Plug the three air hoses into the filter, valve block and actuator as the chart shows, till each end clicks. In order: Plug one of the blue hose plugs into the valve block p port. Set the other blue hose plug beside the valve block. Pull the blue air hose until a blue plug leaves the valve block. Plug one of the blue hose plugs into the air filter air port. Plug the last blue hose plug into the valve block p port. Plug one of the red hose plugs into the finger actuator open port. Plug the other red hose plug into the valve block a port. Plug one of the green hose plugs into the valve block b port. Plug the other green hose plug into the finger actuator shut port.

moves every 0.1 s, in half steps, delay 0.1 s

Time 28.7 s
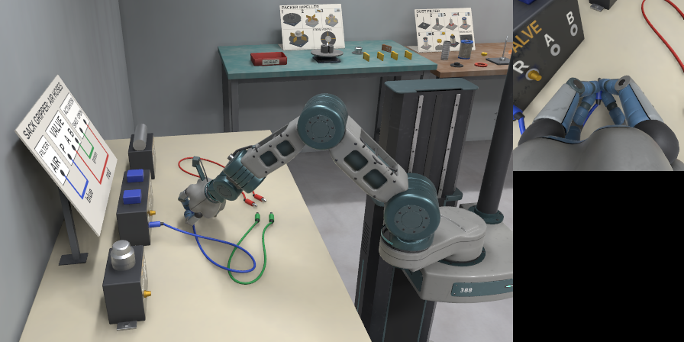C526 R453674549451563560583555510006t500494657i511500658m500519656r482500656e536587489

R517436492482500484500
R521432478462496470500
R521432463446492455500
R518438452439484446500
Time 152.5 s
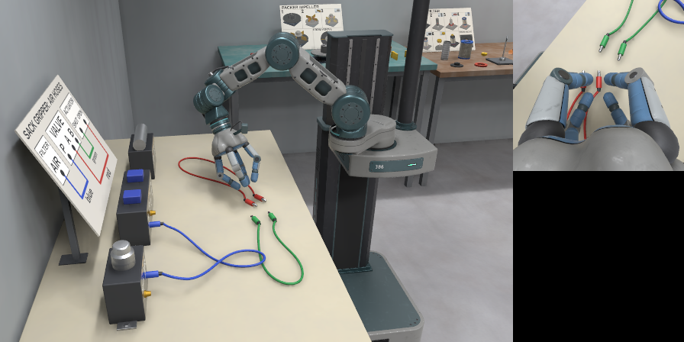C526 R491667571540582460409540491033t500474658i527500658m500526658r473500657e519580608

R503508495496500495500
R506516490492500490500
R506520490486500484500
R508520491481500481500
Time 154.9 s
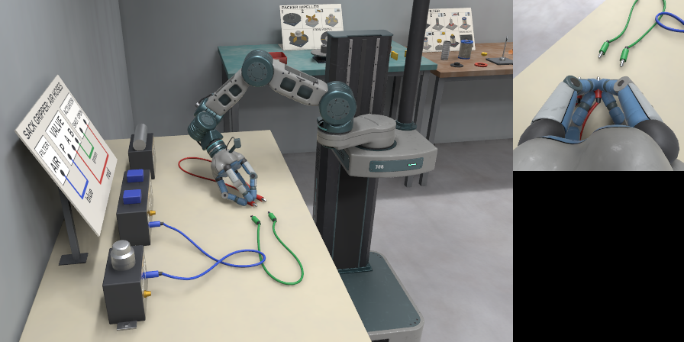C526 R494679567555563446418555482010t500490657i509500658m500519657r480500657e501595618

Rt500520487i470500478m500471482r528500483
Rt500519488m500473483r527500484
Ri471500479
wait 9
R504492498
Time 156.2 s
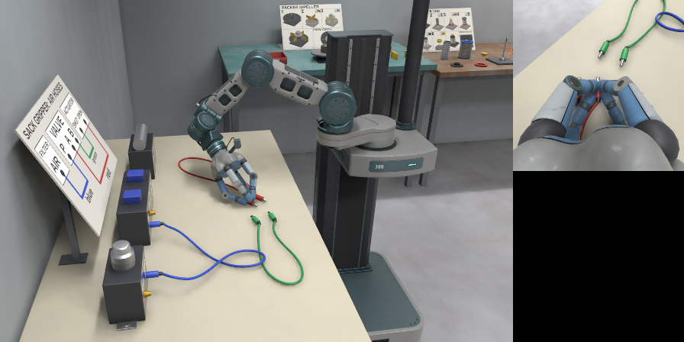C526 R494679567555564446418555482007t500491656i508500657m500518656r481500656e501595617

R506484494
R510472492
R511460490
R504446498506500506500
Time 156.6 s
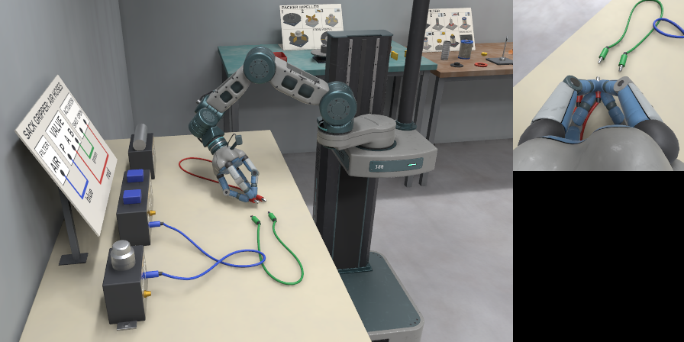C526 R495673566555564446418555482007t500491656i508500657m500518656r481500656e504591616

R494438510517502515500
R483434527530506531500
R477434540546512543500
R473442547555524544500
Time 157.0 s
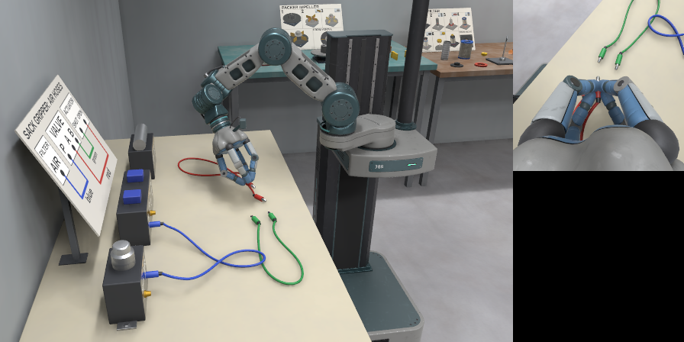C526 R491660571537583459408539496007t500491656i508500657m500518656r481500656e522572610

R470454552557538540500
R461464558553550533500
R458470563545560523500
R454478566530570512500
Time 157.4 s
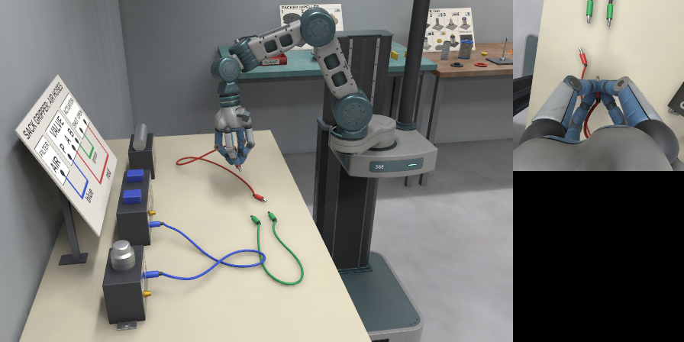C526 R483652584507599485408512538007t500491656i508500657m500517656r481500656e545561601

R451484568517578503500
R449488570507580500500
R452494566502580501500
R451498564502580501500
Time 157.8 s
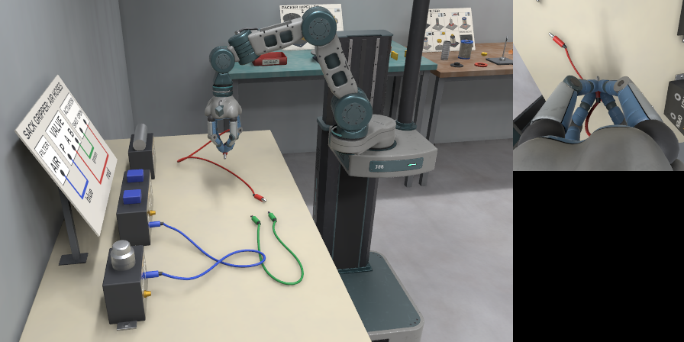C526 R473650598499600491445507583007t500491656i508500657m500517656r481500656e542562604

R451500564502580501500
R449504563500580500500
R448508564499580502500
R445512565496578507500
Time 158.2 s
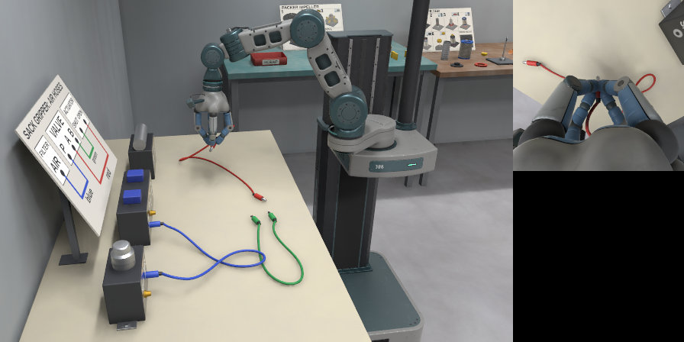C526 R462651612494600493501507600007t500491656i508500657m500517656r481500656e534565609

R443518566493574515500
R443522566488566528500
R445526562482556543500
R445532558482542559500
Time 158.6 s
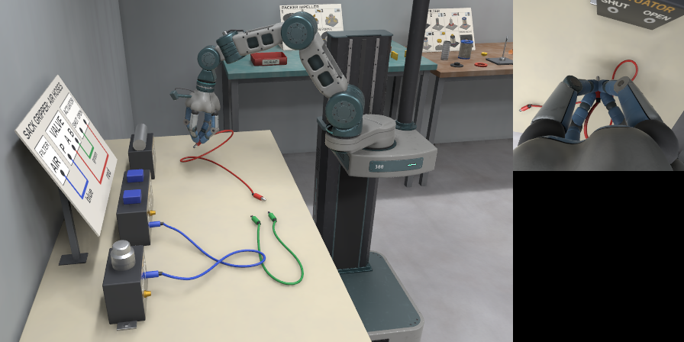C526 R449655626472596492546521586007t500491656i508500657m500517656r481500656e532567616

R442538551485528569500
R436546545489514571500
R435552540489506566500
R445550527494502548500
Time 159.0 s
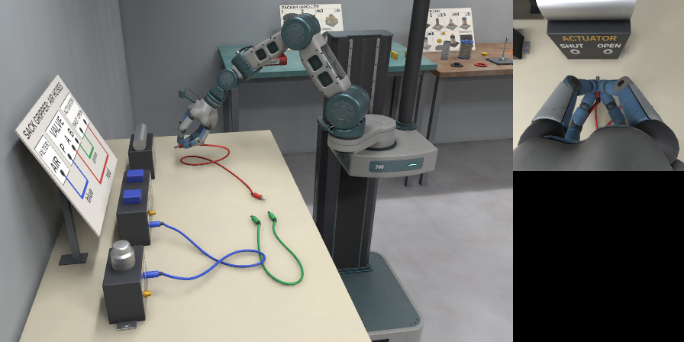C526 R434665636430571490540550576007t500491656i508500657m500517656r481500656e530572624

R461538513498500527500
R478520501
hold
hold
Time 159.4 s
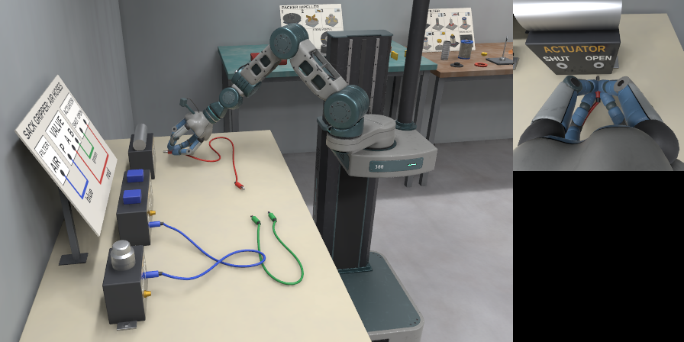C526 R428670638423563489534556576006t500491656i508500657m500517656r481500656e525578629

hold
R490500496501502498500
R479500496502502497500
R472500496500502496500
